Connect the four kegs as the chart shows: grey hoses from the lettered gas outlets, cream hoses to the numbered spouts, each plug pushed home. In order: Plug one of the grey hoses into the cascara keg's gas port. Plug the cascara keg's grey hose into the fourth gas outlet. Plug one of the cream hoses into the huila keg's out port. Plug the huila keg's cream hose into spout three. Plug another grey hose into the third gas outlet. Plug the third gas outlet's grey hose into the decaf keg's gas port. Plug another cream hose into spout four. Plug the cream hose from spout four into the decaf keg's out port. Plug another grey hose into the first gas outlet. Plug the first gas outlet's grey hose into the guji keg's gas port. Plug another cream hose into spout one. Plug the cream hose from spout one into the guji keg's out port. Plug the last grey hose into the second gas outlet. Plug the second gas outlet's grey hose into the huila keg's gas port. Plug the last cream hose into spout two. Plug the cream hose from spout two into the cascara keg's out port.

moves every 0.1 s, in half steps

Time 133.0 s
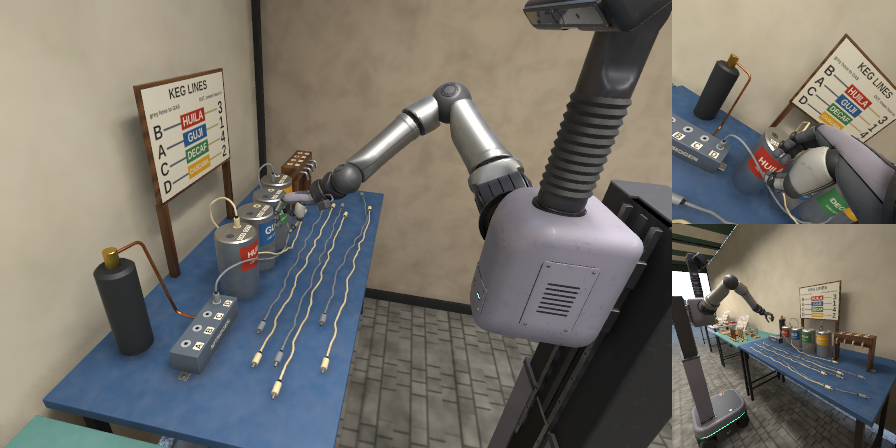C529 R472617450468594489413476544019t513524605i520555606m505555606r492534556e566540464

hold
hold
hold
hold
B500498500
B500493500
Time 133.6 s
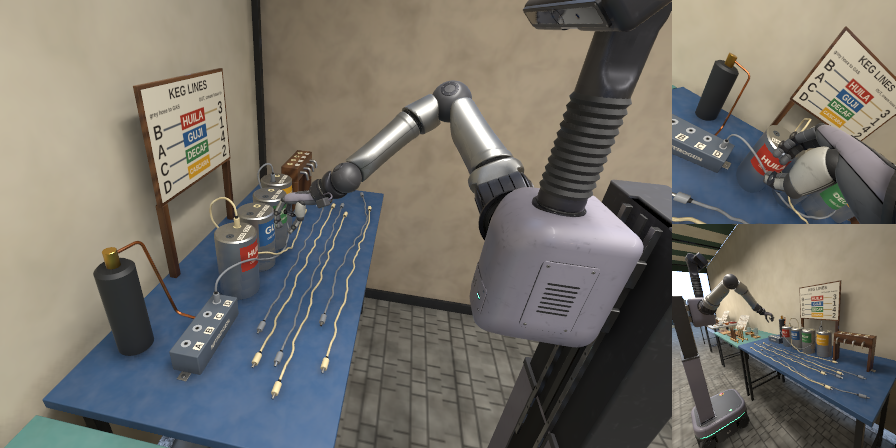C529 R472617449469594487414478545019t513524605i520555606m505555606r492534556e566540464

R500498500 B500486500
B500478500
B500470500
B500463500
B500456500
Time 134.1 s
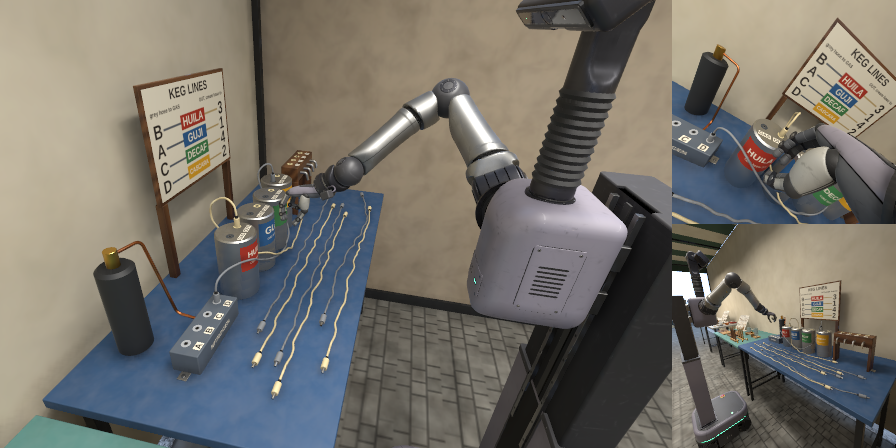C529 R475617461469594487414478545019t513524605i520555606m505555606r492534556e568540476

B499450500
B499444500
B500439500
B500435500
B500431500
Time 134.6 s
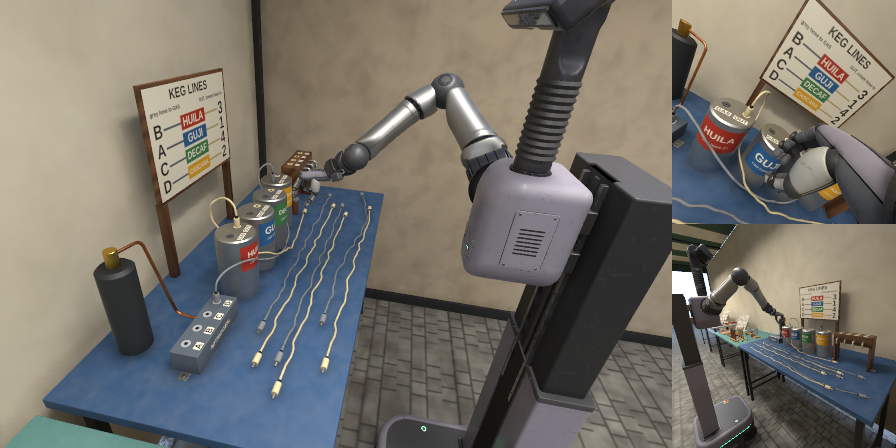C529 R481617490469594487414478545019t513524605i520555606m505555606r492534556e575540505

B499428501
B499426501
B499425500
B500425500
B500425500
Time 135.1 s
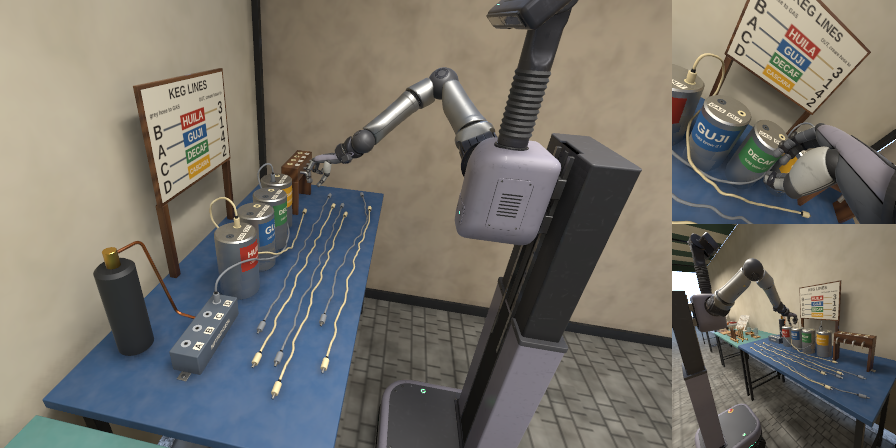C529 R489617528469594487414478545019t513524605i520555606m505555606r492534556e583540543

B500426500
B499428500
B499432500
B500435500
B500439500
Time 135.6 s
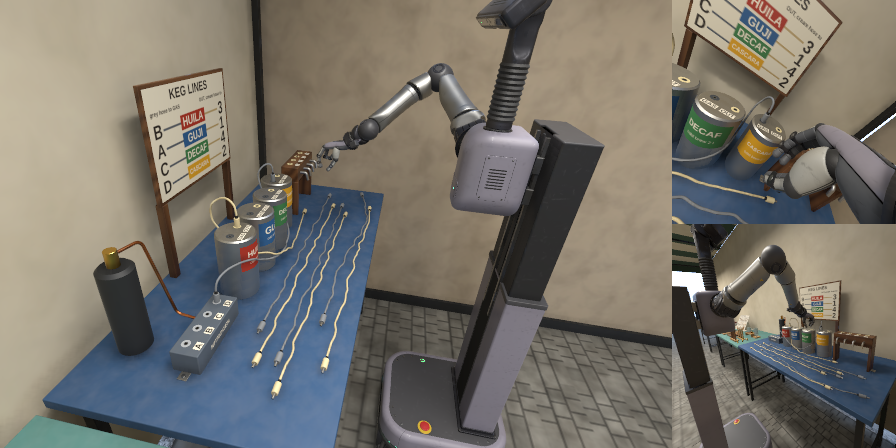C529 R497617564469594487414478545019t513524605i520555606m505555606r492534556e590540578

B500444500
B499450500
B500456500
B500463500
B500470500
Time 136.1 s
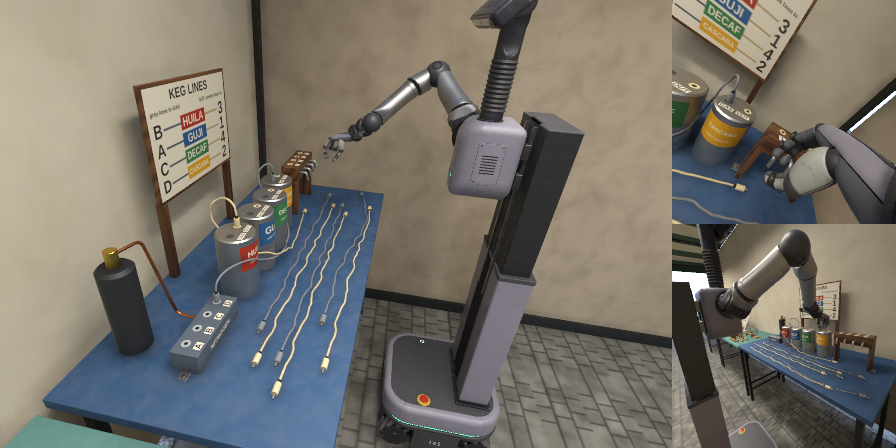C529 R502617589469594487414478545019t513524605i520555606m505555606r492534556e595539603

B500478500
B500486500
B500493500
hold
hold
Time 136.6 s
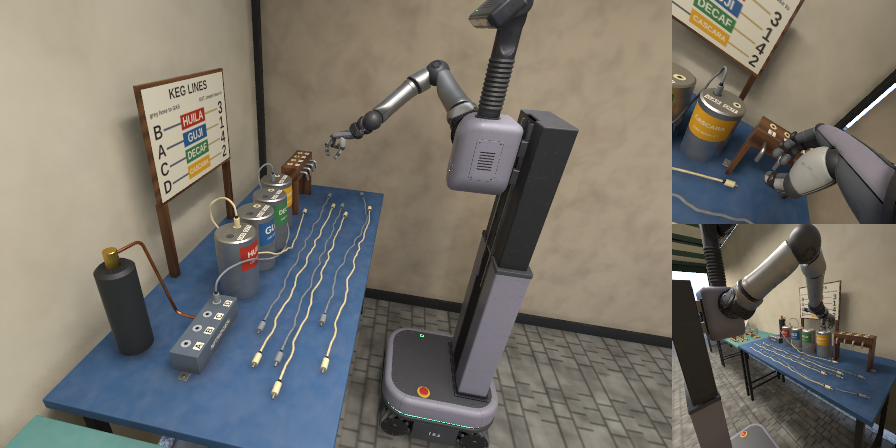C529 R503617595469594487414478545019t513524605i520555606m505555606r492534556e596539610

hold
hold
R499514502
R496534499500498500500
R490570500500496500500
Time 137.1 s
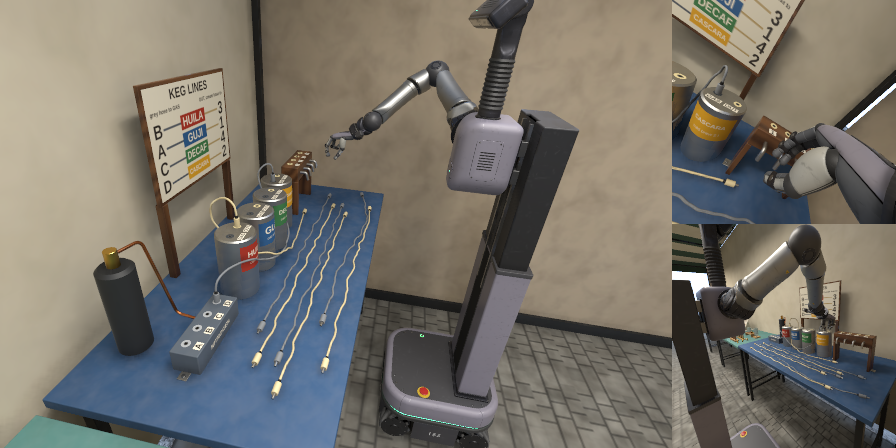C529 R503618595469594487414478545019t513524605i520555606m505555606r492534556e596541610

R486602502500494500500
R482630504500492500500
R478646506500492500500
R470650507500492500500
R462648506
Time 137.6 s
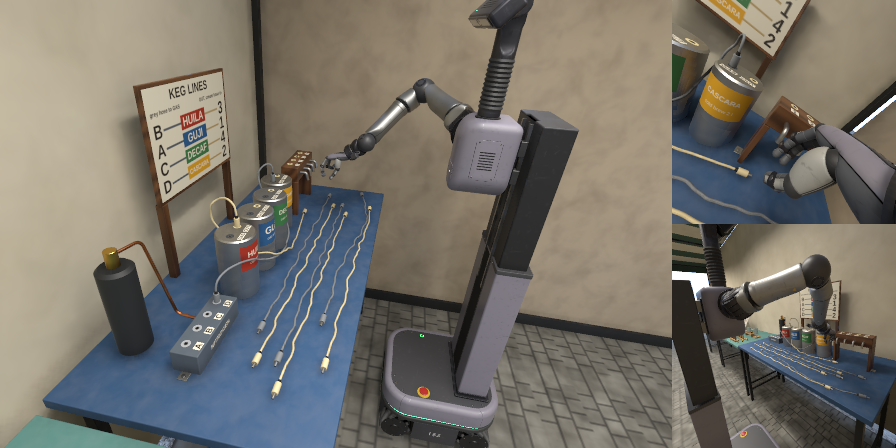C529 R499642596470594485411478541019t513524605i520555606m505555606r492534556e587558614

R454638507
R450624507499498502500
R454598505
R465572503
R478542499
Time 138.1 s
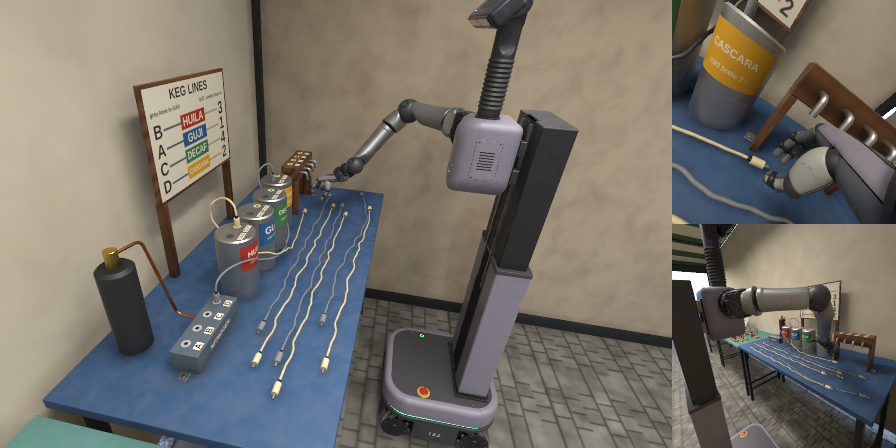C529 R490664598470594485411478539019t513524605i520555606m505555606r492534556e575576610

hold
R497506498
hold
hold
hold
R493506500
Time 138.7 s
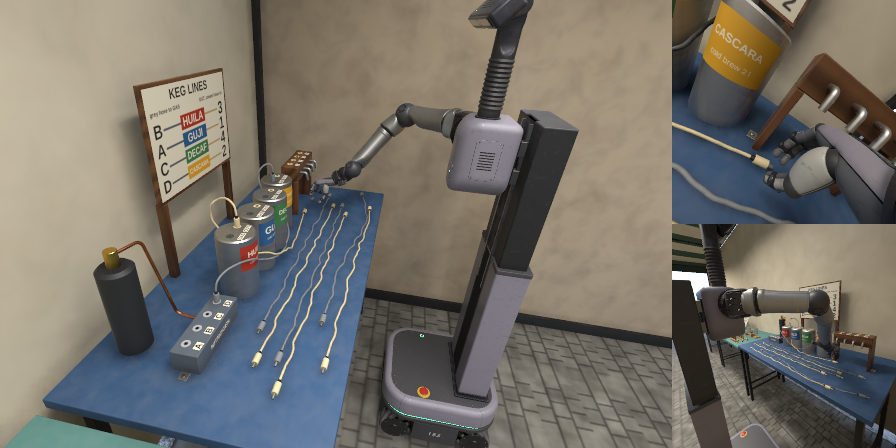C529 R489667598470594485411478539019t513524605i520555606m505555606r492534556e574579609

R483514502500498500500
R469530504
R460542507
R452550506502498501500
R451552508
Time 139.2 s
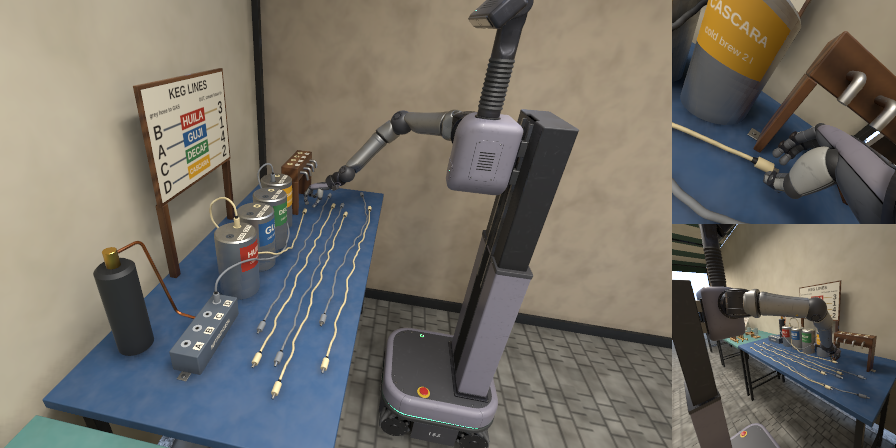C529 R482674600470594484410478538019t513524605i520555606m505555606r492534556e570585606

R461548505502498501500
R475540503
R487532500
R496526499500500500500
R498522499
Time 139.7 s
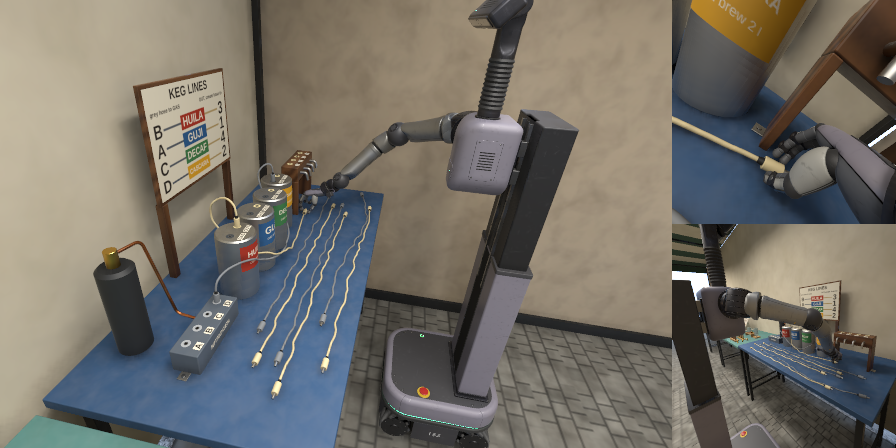C529 R477681601470594484410477538019t513524605i520555606m505555606r492534556e567595600

R501516498
R501516498t499499500
hold
Rt498497501
hold
Rt497496501
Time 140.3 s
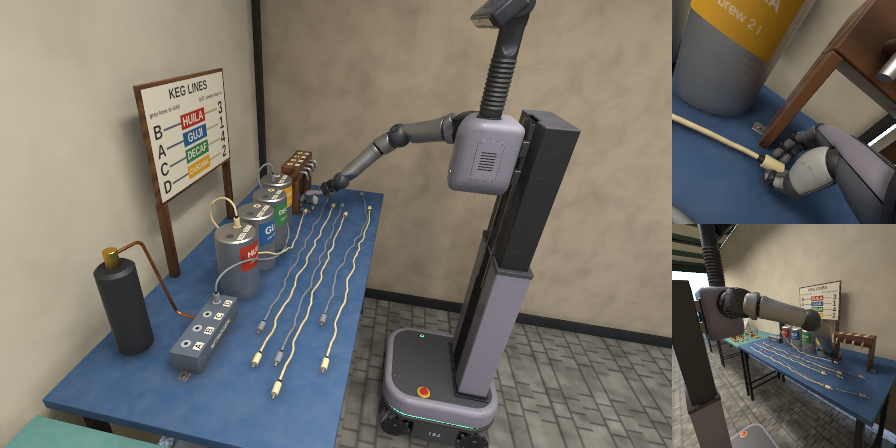C529 R478681601470594484410477538017t514526604i520555606m505556606r492534556e567596599

hold
hold
R500510497t496495501
R500506497t497500501i500495500m500495500
R500504497t498502501i500494500m500494500
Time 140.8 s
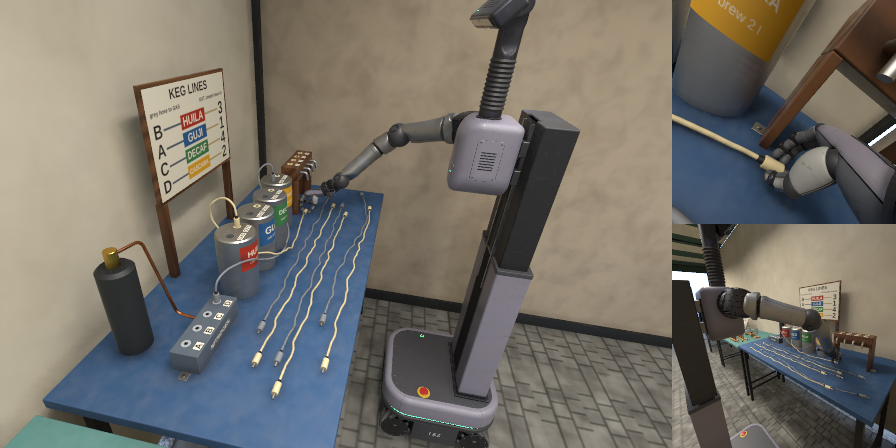C529 R478681601470594484410478538015t514526604i520553606m505554606r492534556e567596599

Rt499503500m500494499
Rt499498500i500494500m500500499
Rt499501500i500496500m500498499
Rt499509498i499496498m500494498r500500499
Rt500517495i498494497m500490497r500500497
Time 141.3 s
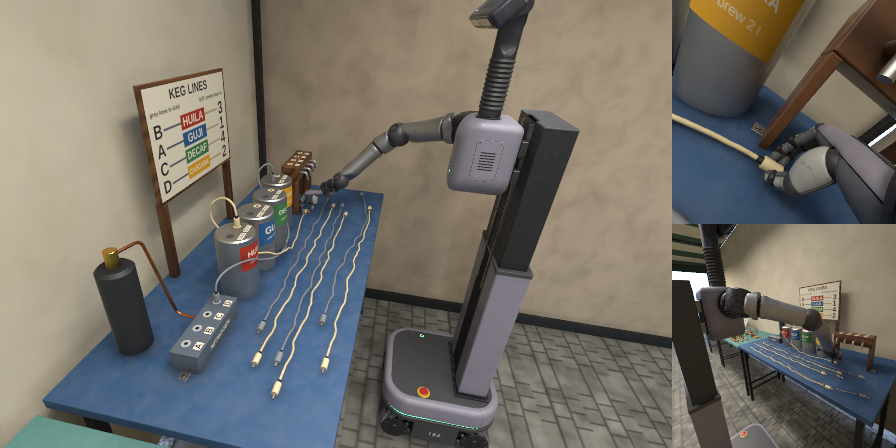C529 R477681601470594484410477538012t514526605i520549606m505551606r492534555e567596600

Rt501522492i498491496m499489496
Rm499490495
Ri498490496m499489495r500500498
Rr500500498
Rr500500498
hold
Rr500500498
hold
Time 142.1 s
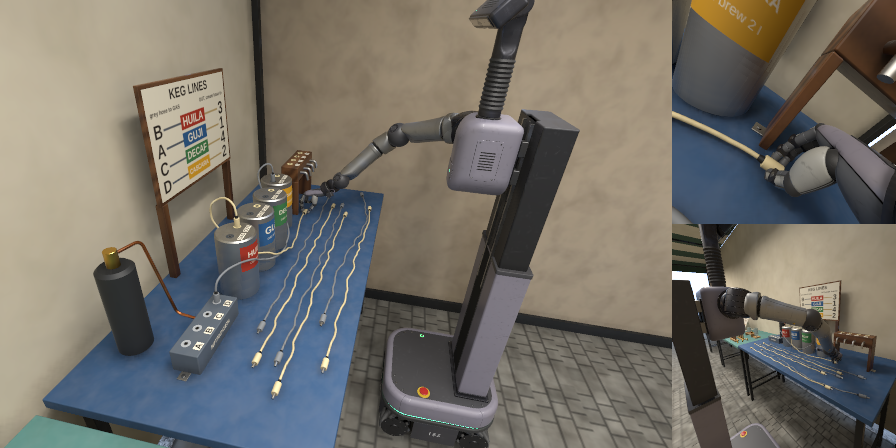C529 R477681601470594484410477538010t514527604i519549605m505551606r492534550e567596600

hold
R502502497r500501498
R508496496
R515488494
R527480491
R544474486500502497500t501517494i499491497m500491496r499501499
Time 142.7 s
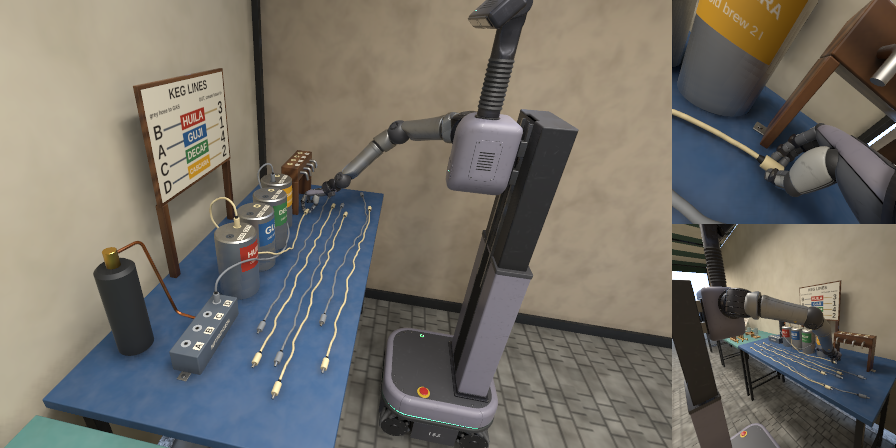C529 R480680600470594484410477538010t514527604i519549605m505550606r492535548e567593601

R562472482t500514495i499493497m500493497e533454543
R583474478498504496500
R599480473498504493500
R609482470496504492500t500516495
R616488468496504492500t501518494i499492498m499492497
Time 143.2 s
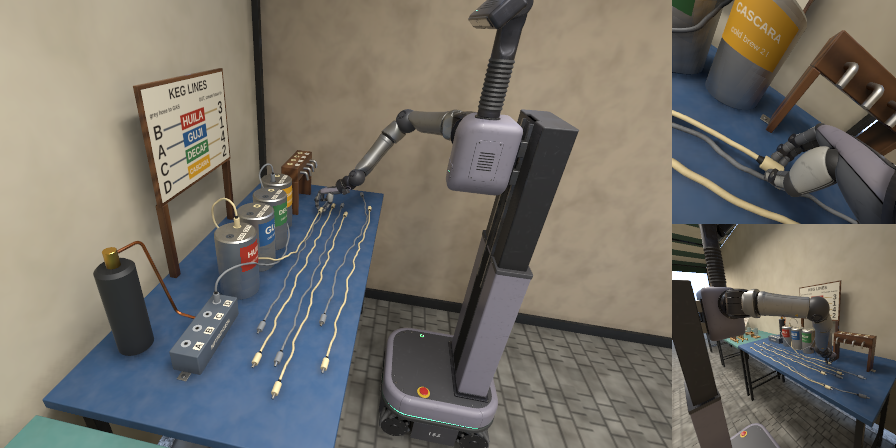C529 R496676596473595484410481540010t514527604i519548605m506550606r491536547e575584610

R617494466496504492500t501520493i499492497m499491496
R618500467496504492500t501520492i499491496m499490495
R617504466496504492500e566496533
R616508468498504493500
R604512469498504493500
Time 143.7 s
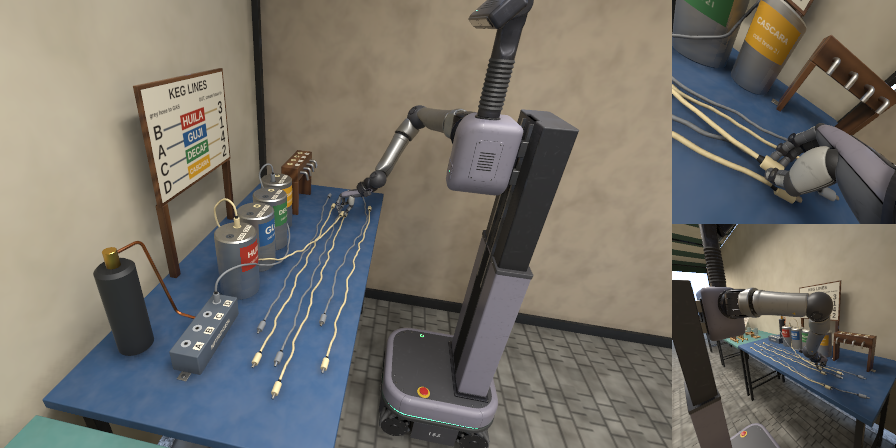C529 R518676589477596482411486543009t514528604i520548605m504550606r491536547e587581616

R588516474
R562520482498502496500
R537522488
R519522495
R508518496
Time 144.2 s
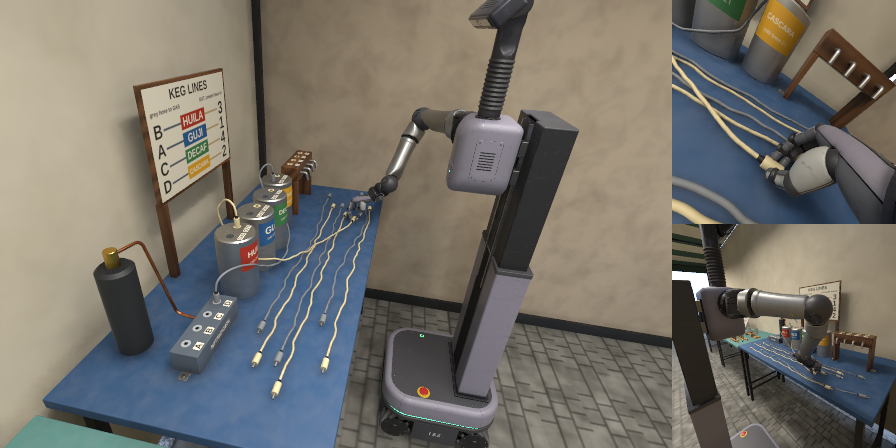C529 R528680586478596482411488544009t514528604i520548605m504550606r491536547e592584618

hold
hold
hold
hold
Rt500510497i499495499m500495498
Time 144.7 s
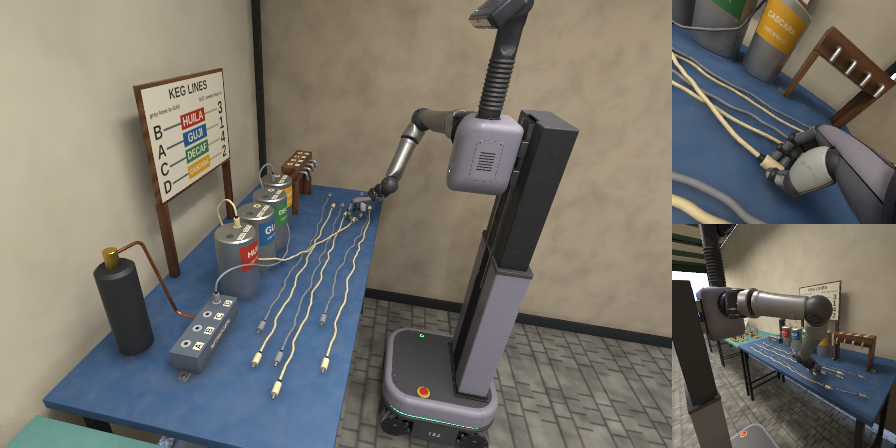C529 R529681586478596482411488544009t514528604i520548605m504551606r491536547e592584618

Rt499500500i500499500m500499500
Rt500499500i500501500m500501500
Rt500498500i500503500m500503500
Rt500497500i500504500m500504500
R500502497t500497500i500504500
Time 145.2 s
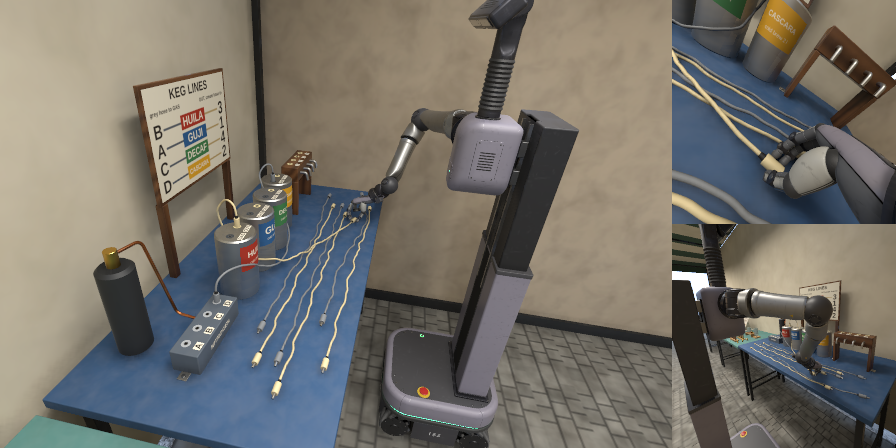C529 R529681586479596482411489544017t514524604i521553605m505554606r491536547e592584618

Rt500497500
Rt500499500m500502500r500500501
Rt500499500
hold
R500492497
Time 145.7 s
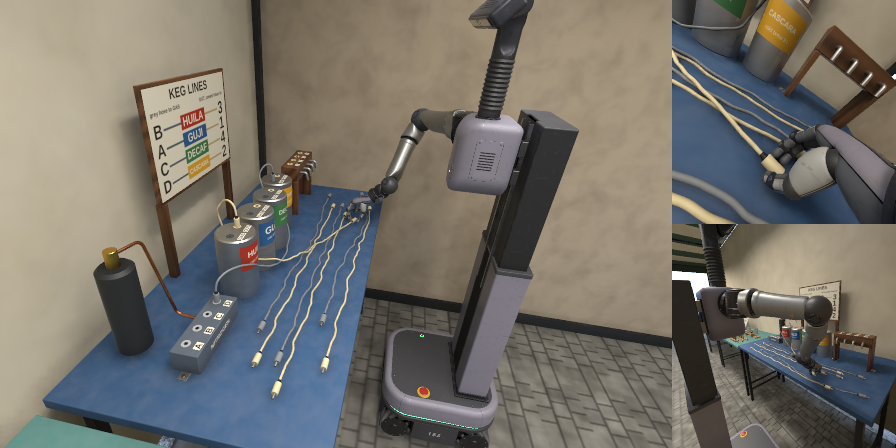C529 R529681586479596482411489544020t514523604i521554605m505557606r491536548e592584618

R500482497t500499500
R501464498m500500499r500499501
R501444498t499500500i500501500r500499504
R500436500r501498505
R498440499m501500500r501499505
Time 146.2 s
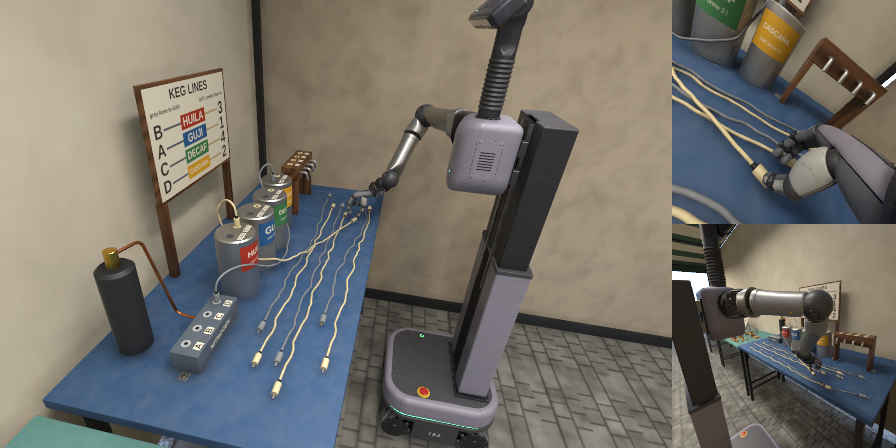C529 R529673586478596482411488544021t513523604i521555605m505557605r491534552e595581619

R500456497i499501500r500499504
hold
hold
hold
hold
R500498500500492500500
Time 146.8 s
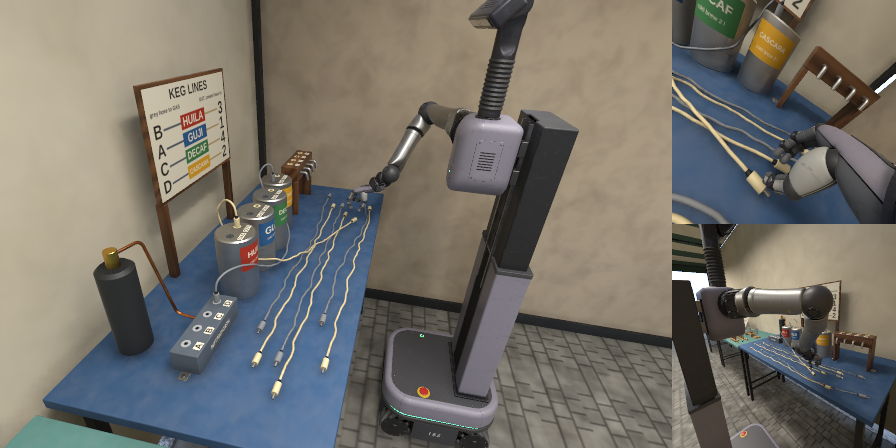C529 R529669586479596482411489544021t513523604i520556605m506557605r491534555e599578620

R500498500502480501500t500505499i500498500m500497499
R498496499503460502500t499500500i500501500m500499500
R497496498505442504500t500506499i500497500m500497499
R498496496505428504500t500499500i501500500m500500501
R498496496506418505500
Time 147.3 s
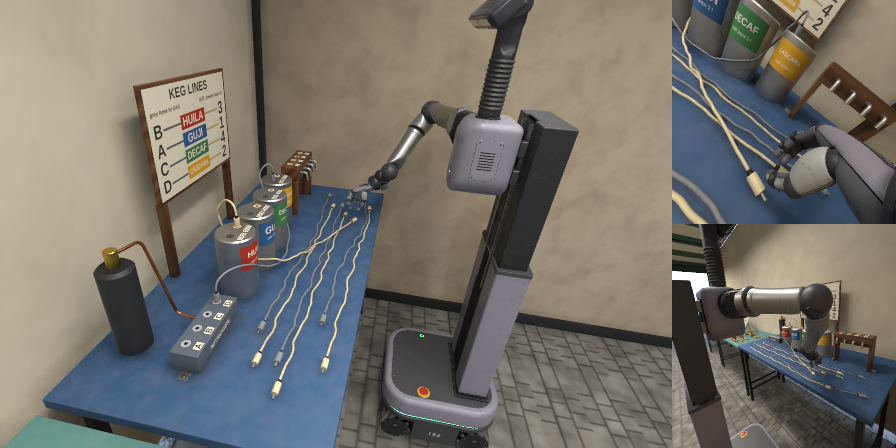C529 R528669586482596478403486520016t513526604i520554605m506554605r491534555e602577621

R498496496506414505500t500497501i500501500
R498498496508412503500
R501498498508412503500
R501498498508412503500e495534496
R500496500506412505500
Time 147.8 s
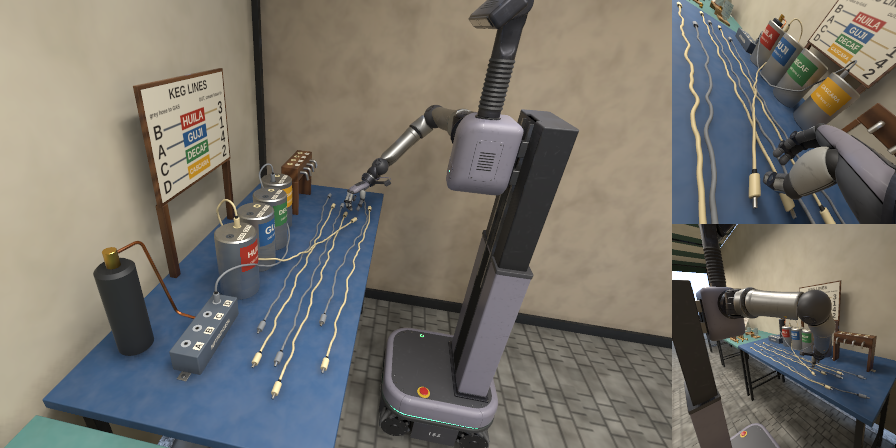C529 R528669585493597476409484462019t513523605i520555605m506555606r491534555e605582621

R496494495505410506500
R495494494505410506500
R496494492506410505500
R498494493506412505500
R498494493506412505500
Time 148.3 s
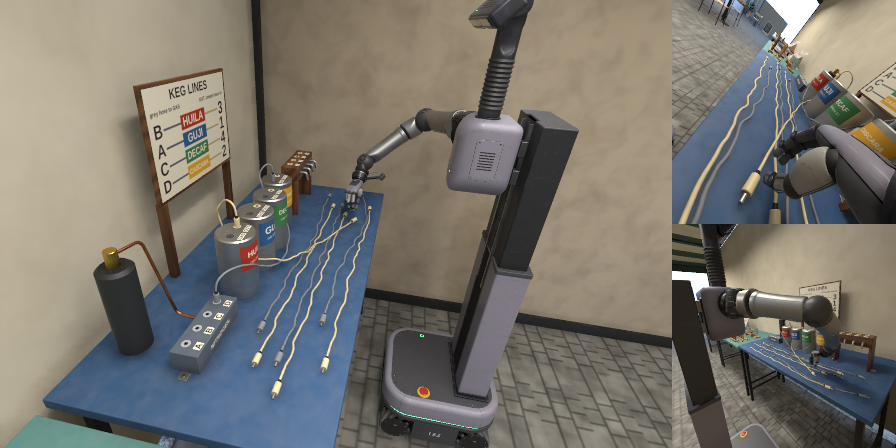C529 R528668584503598480446484417019t513523605i520555605m506555606r491534555e595584618

R498494493506412505500
R498494493506410505500
R498494493508410503500
R498494493508410503500
R498494493508412503500
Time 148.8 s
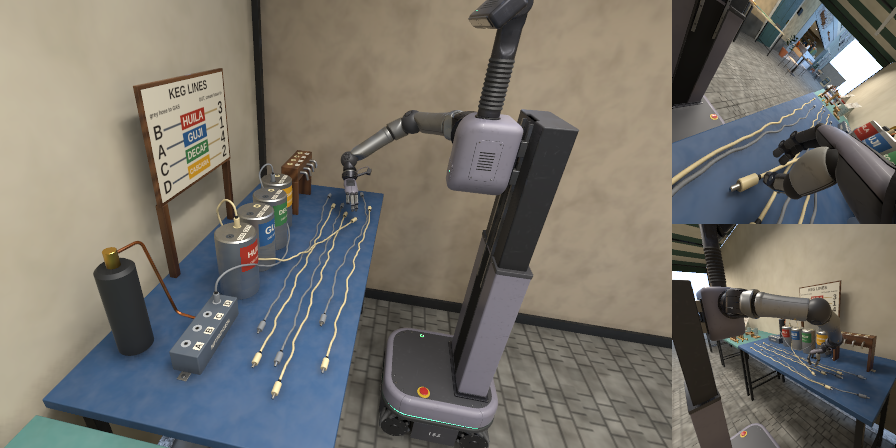C529 R527668584510599488503488401019t513523605i520555605m506555606r491534555e580586612

R498494493508412503500e439506455
R499494494508412503500
R500496493506412505500
R500496493506414505500
R500496493506420505500
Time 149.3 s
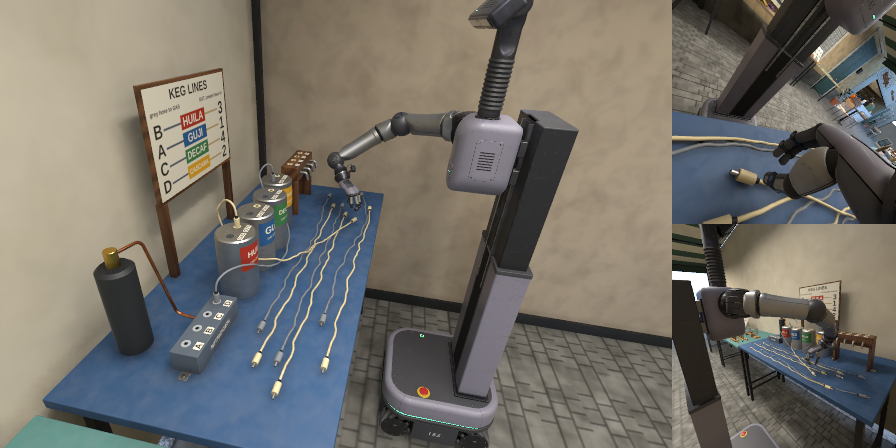C529 R527667583510599499558493419019t513523605i520555605m506555606r491534555e569586604

R499496494508434503500
R498496496506450502500
R500496497504470501500
R501498498502484501500
hold
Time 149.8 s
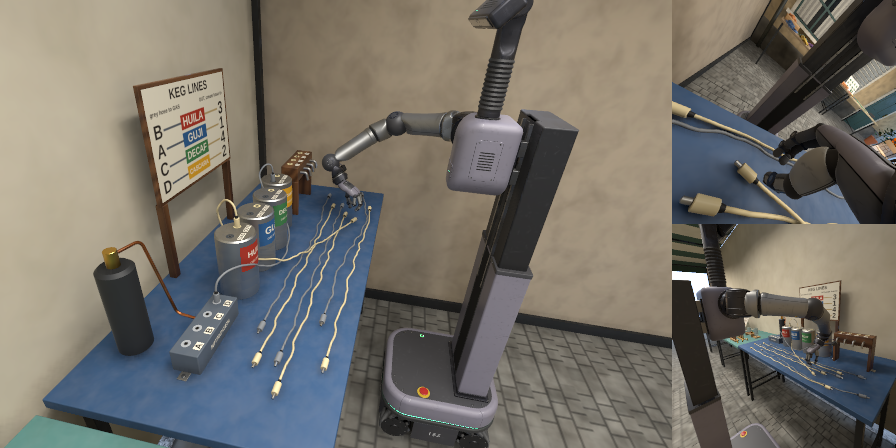C529 R527667583508600505581496441019t513523605i520555605m506555606r491534555e564585600

hold
hold
hold
R501510496
R501524496
R504548495
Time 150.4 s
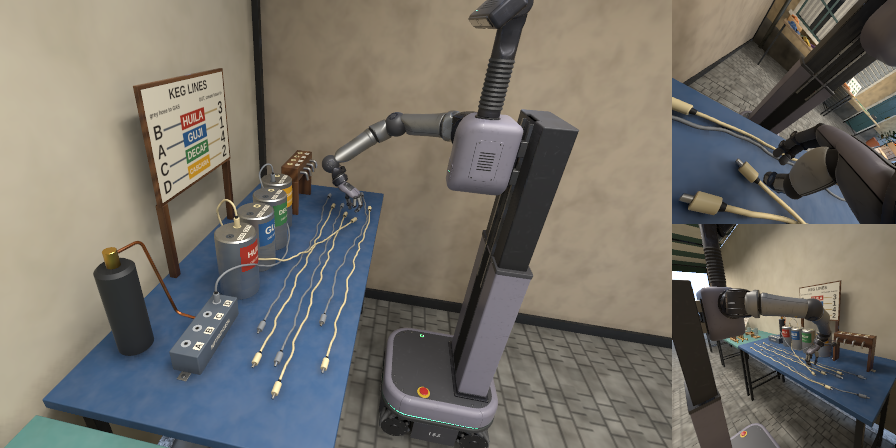C529 R527669583508600505582497442019t513523605i520555605m506555606r491534555e563586600

R504562495
R504566495
R502558497
R502546497
R501534498
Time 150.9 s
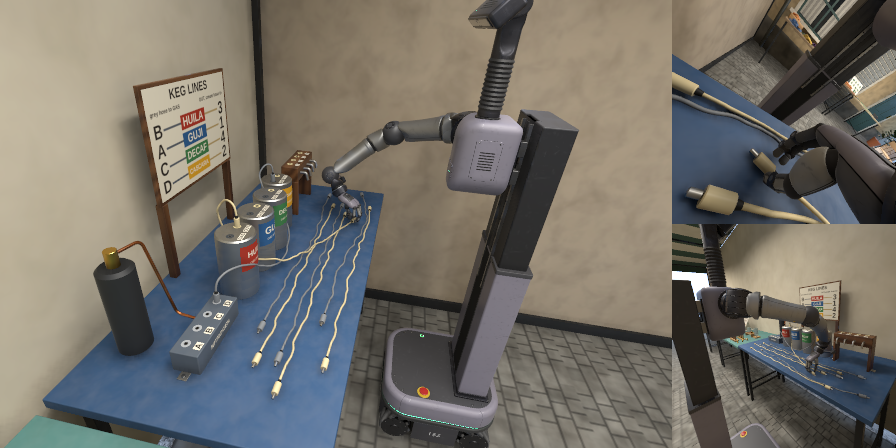C529 R527680582508600505581496442019t513523605i520555605m506555606r491534555e561593595

R500524497
R500516497500502500500
R501510498
hold
hold
Rm500500499
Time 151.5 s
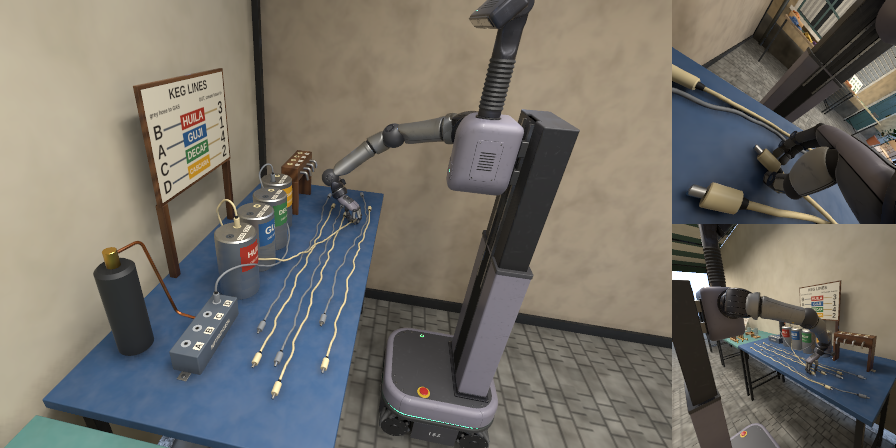C529 R527682582508600505581497441019t513524605i520555605m506555605r491534555e561595593

hold
Rm499500500
Rt499499500
R502504497
R502500497
R502496497t500503500i500496500m501496500
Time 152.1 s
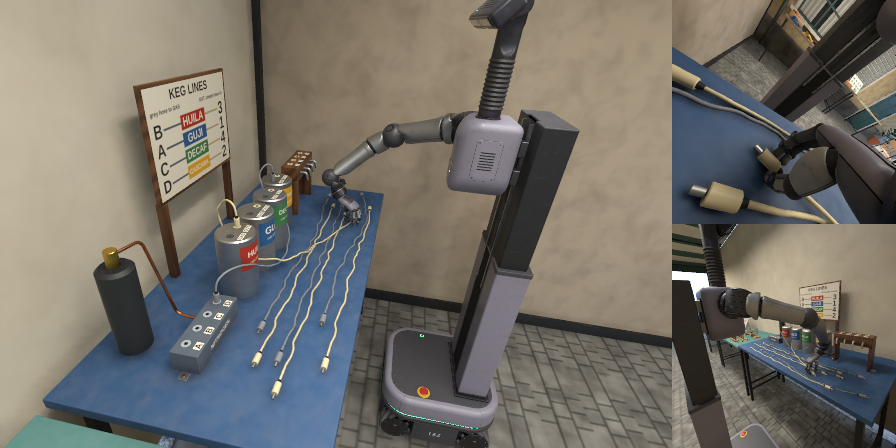C529 R527682582508600505581497441019t513524604i520555605m505555605r491534555e561595593

hold
Rt500504500i500495500m500495500
Rt500504500i500495500m500495500
Rt500499500i500501500m500495500
Ri500501500m500495500
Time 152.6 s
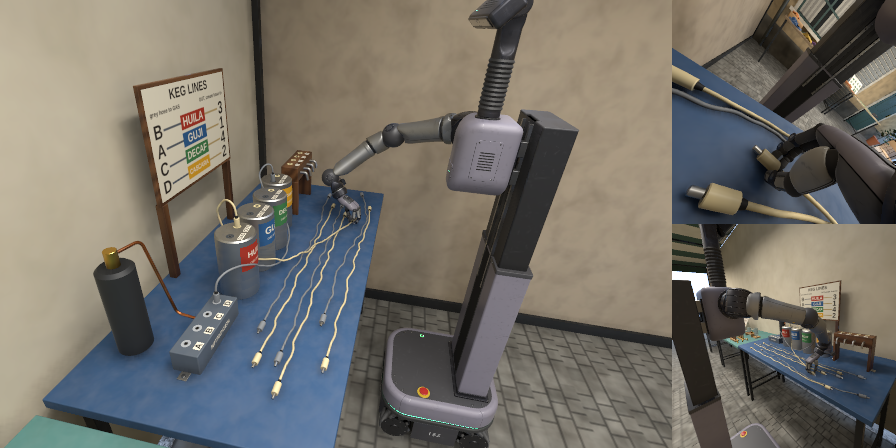C529 R527682582508600505581496441012t513525605i520551606m505548605r491534555e561595594

Rt500504499i499497499m500499499
Rt500511497i499493498m500498498r500500499
Rt501513497r500500497
Rm499496499
Rt501512497i499493498m499495498
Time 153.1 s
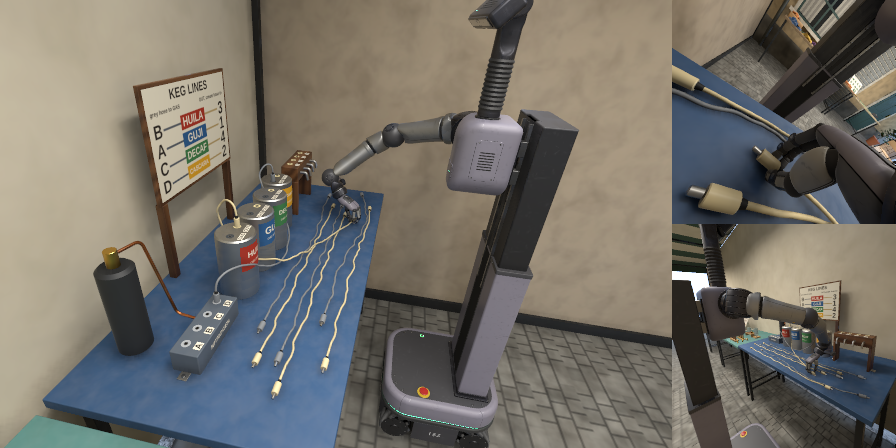C529 R527682582508600505581496441010t512527604i520550605m506548605r491534553e561595594

Rr500500498
Rt501512496r500500498
Rt501513496m500495498r500500498
Ri499492498r500501498
Rt502514496r500501498
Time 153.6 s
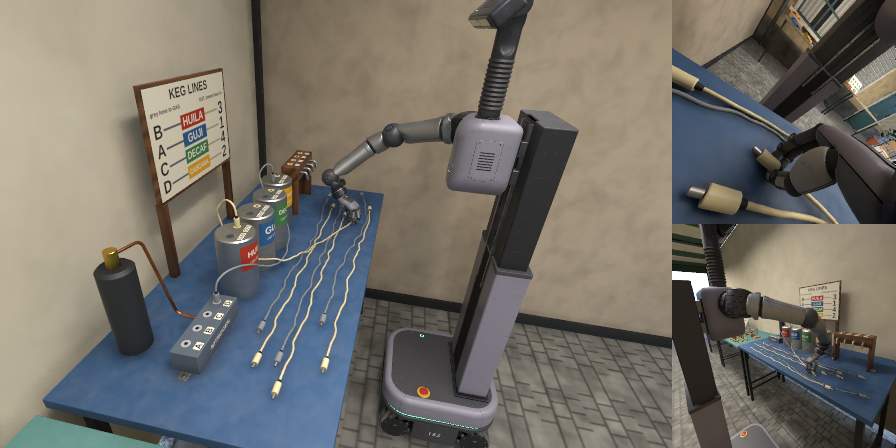C529 R527682582508600505581496441010t512527604i520550606m505548605r491534550e561595594

Rm500494497r500501498
R501496498t502515495i498491497m499493497r500501498
R501492498
R501482498502500501500t502516495r500501499
R501470496503502502500m500493497e511480521
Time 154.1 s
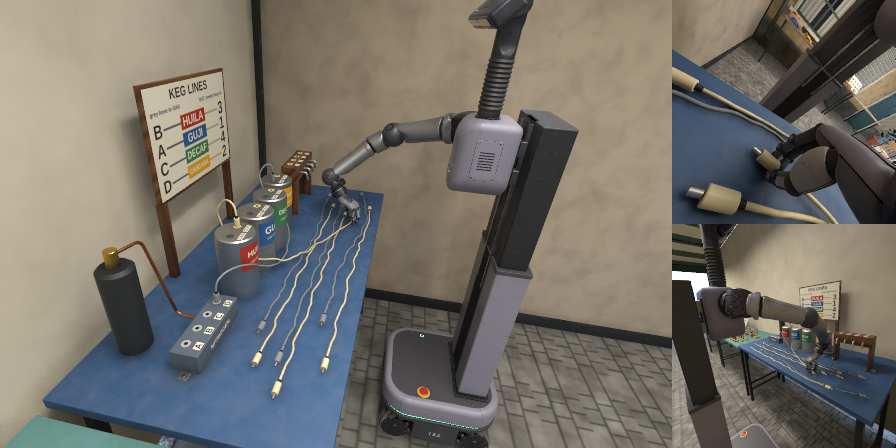C529 R527681582508600505581496441009t512527605i520550606m505548605r491536547e561594594

R500454490510506507500
R500436480516512515500i498490497
R500422470526520522500t502517494m500492496
R502410461532526530500
R504404452538532536500
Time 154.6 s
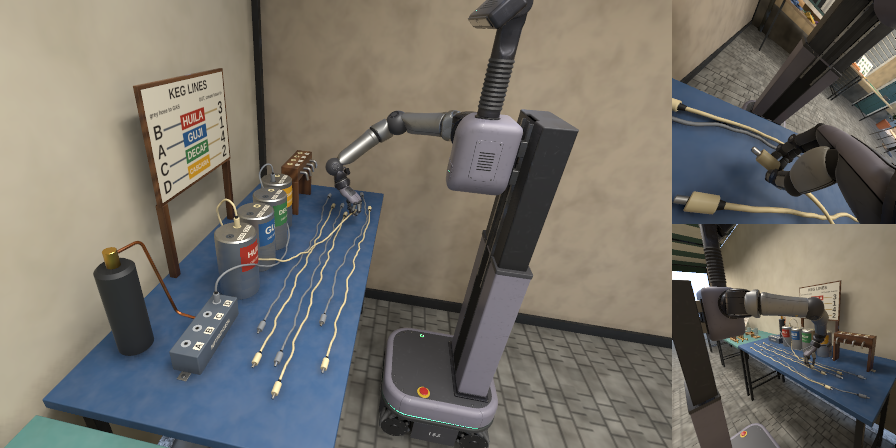C529 R526669579499599517575512435009t512527605i520550606m506547605r491536547e565583602

R503400447541534539500e533410533
R501400446541536542500e524418521
R501400446542536540500
R498402453540536540500
R493408467536536542500
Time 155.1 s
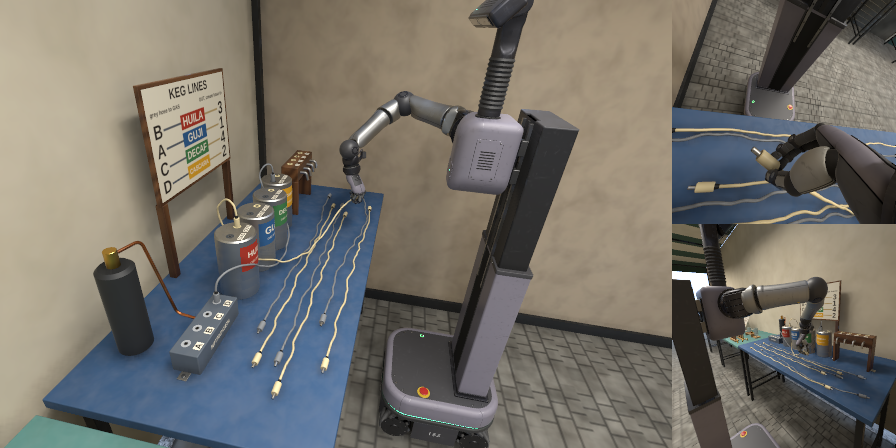C529 R526650571482587546552548429009t512527605i520549606m506548605r491536547e569566606

R483412489527532544500
R472420524516526548500e544456521
R461428558507520550500e568478542
R451434583499516554500
R446436597496514555500
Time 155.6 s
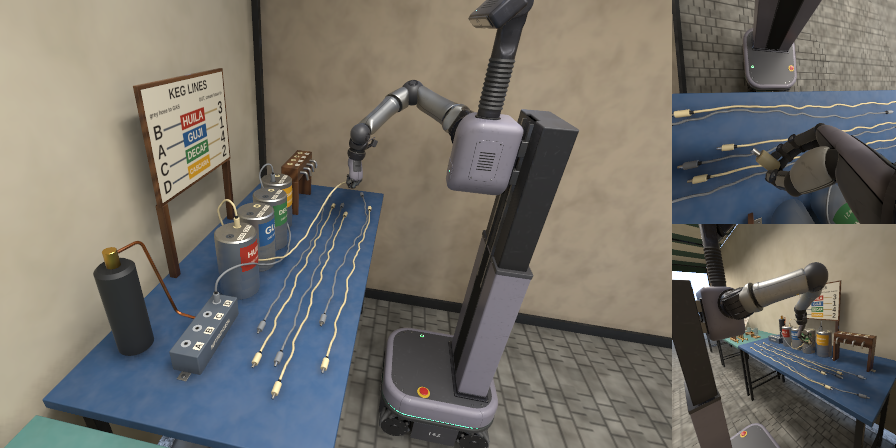C529 R520635576466573560521568429009t512527605i520549606m506548605r491536547e578558610

R444438603493512555500
R442440605495512556500
R441440606493510558500
R441442606493510558500
R441442606493510558500
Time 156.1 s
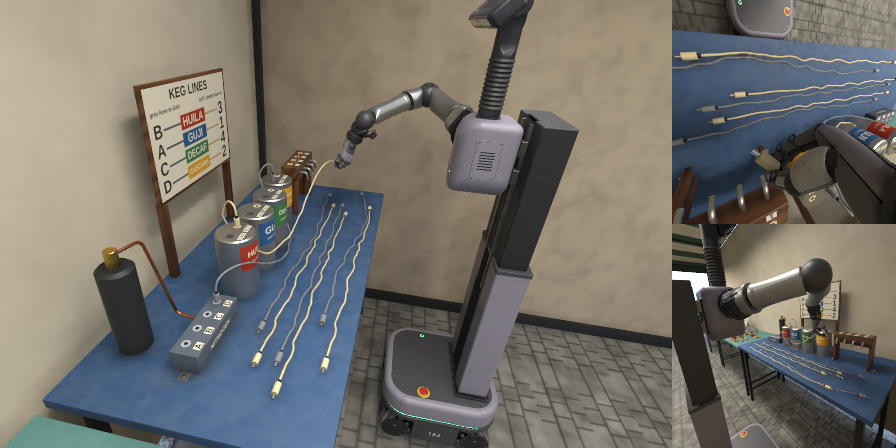C529 R508623597446559561489567426009t512527605i520549606m506548605r491536547e595561618

R440442608493512558500
R440442608493512558500
R438442606493512558500
R438442606493510558500
R438444601490508555500
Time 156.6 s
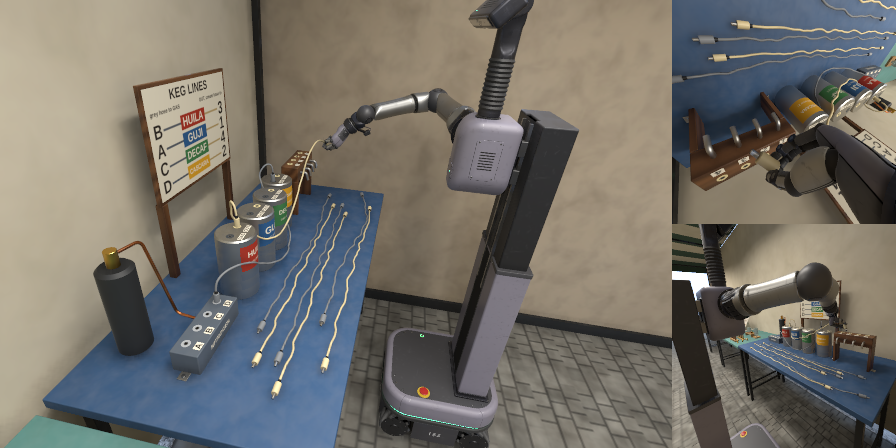C529 R496611618432538563460554426009t511527605i520549606m506548605r491536547e604566621

R432448589484504551500
R430456568480500543500e471502495
R434466543477494533500e460498492
R440474522477492523500e460510492
R444478510478490519500e462528494
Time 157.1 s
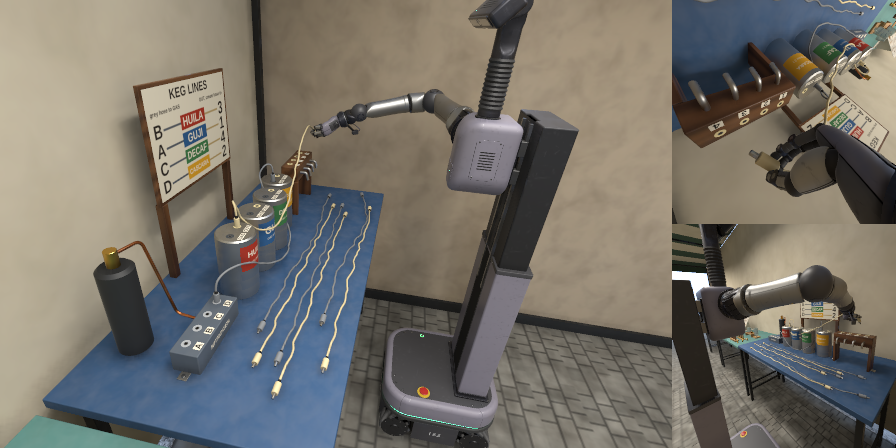C529 R483603631424526559449532420009t511527604i520549606m506548605r491536547e600566620

R448482503476490515500e462542494
R438484498471484515500
R429482494464480518500
R430486492464478518500
R440488492468482516500
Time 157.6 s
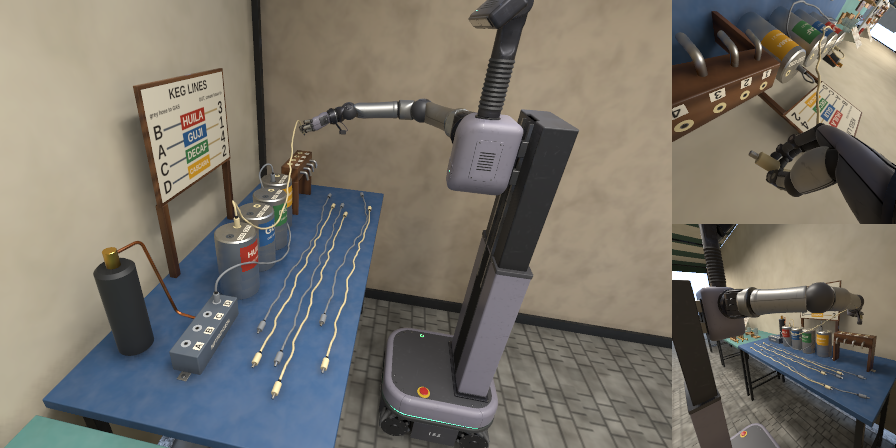C529 R471601632416528546455511411009t511527604i520549606m506548605r491536547e589577617

R460490492477488513500
R479492494
hold
hold
hold
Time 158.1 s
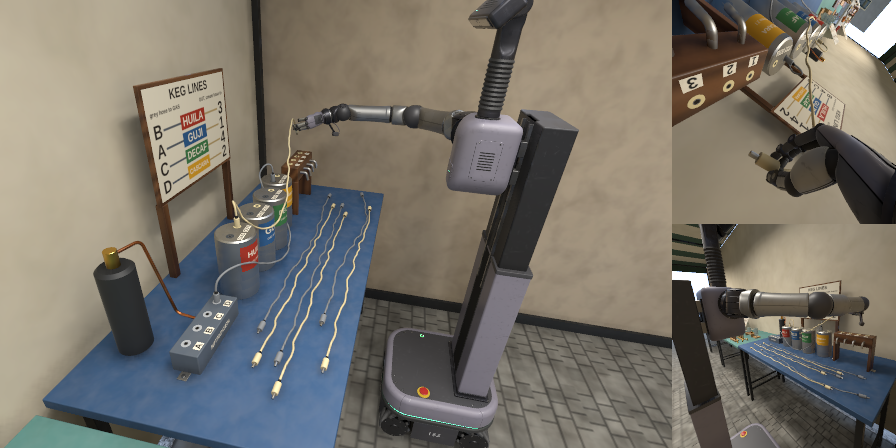C529 R466600631412528539460500409009t511527604i520549606m506548605r491536547e583581615

hold
hold
hold
R501496498
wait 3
R501496498
hold
R501494498e500506500
Re499512502
Re502518501
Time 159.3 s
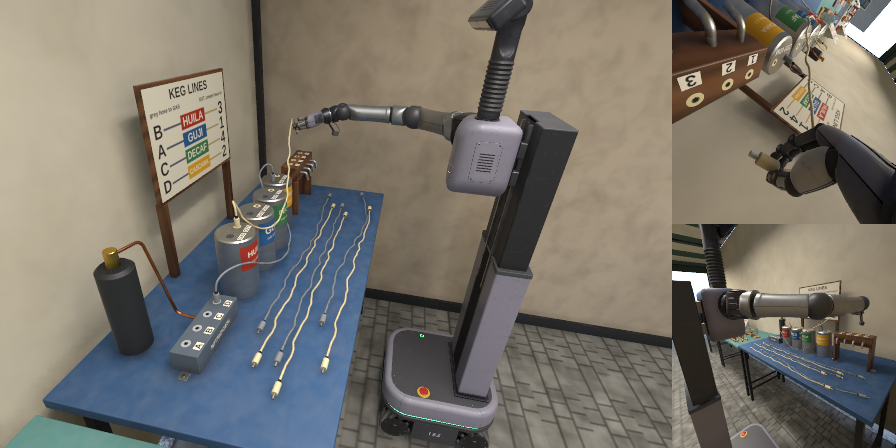C529 R465599631412528539460500409009t511527604i520549606m506548605r491536547e583581615

Re500522503
Re502526501
Re499528502
Re499530502
Re498528499
